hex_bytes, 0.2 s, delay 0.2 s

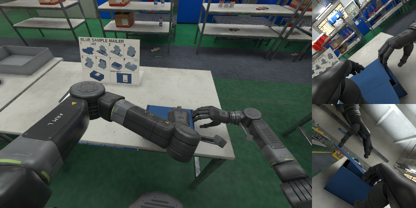R 206 537 363, -70 71 11, -70 -71 11, 51, tips 15 12 124, 21 78 125, 4 78 125, -12 83 122, -28 85 110. L 99 461 298, 3 96 27, -12 27 -95, 96, tips 15 10 123, 21 -102 125, 4 -102 125, -13 -103 122, -28 -102 104. Base. Head 7 46. Camera 1404, 0 74 67, 100 0 0

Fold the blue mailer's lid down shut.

6E78437289B180D7FB87C80080080080080080080280880F8007F28008007EE8007F281D8398127FB8030187F97E67FC800800800800800800800800800800800800800800800800800
